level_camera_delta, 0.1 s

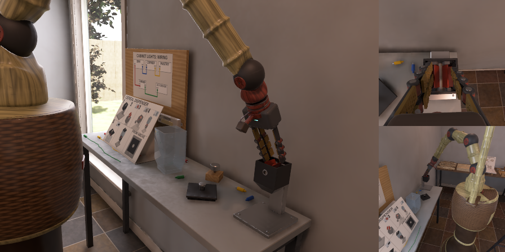R 274 286 803, 42 87 26, 62 -8 -78, 37. Camera 511, 1 25 97, 100 -5 0

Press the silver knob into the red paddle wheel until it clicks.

R495462506499501502527
